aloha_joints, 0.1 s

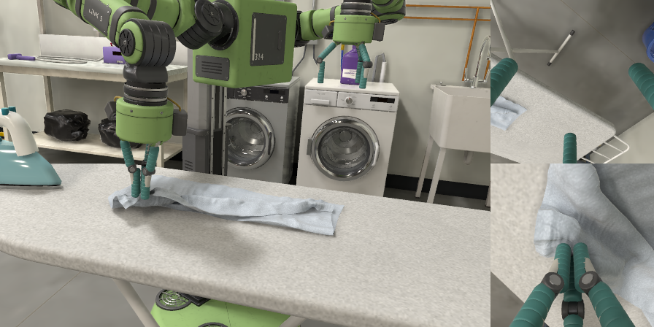R joints 27 105 -48 98 99 -73 -30, 305 -559 925, -7 -4 -100, -46 89 0, 4. L joints 103 2 -84 88 103 -97 87, 406 -76 1072, 0 0 -100, 0 100 0, 102. Torso joints 730. Camera 809 -921 1177, -60 74 -31, 77 64 4
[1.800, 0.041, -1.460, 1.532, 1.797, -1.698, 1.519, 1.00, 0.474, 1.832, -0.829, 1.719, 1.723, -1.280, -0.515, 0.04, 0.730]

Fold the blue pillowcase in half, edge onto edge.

[1.799, 0.039, -1.461, 1.530, 1.796, -1.697, 1.518, 1.00, 0.509, 1.969, -0.877, 1.897, 1.805, -1.245, -0.304, 0.00, 0.730]
